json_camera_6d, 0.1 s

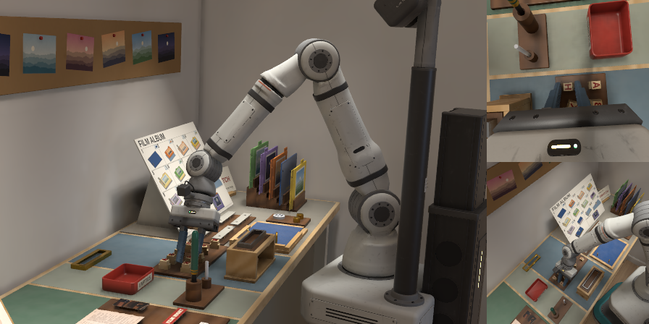R -131 226 1641, -16 95 -25, -95 -9 29, 27. Camera 581, 4 -98 -19
{"arm": {"position": [-0.131, 0.226, 1.641], "rotation": [-0.252, -0.283, -0.926, -0.954, -0.090, 0.287], "gripper": 0.027}}

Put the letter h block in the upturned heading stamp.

{"arm": {"position": [-0.131, 0.228, 1.641], "rotation": [-0.251, -0.283, -0.926, -0.954, -0.091, 0.286], "gripper": 0.027}}
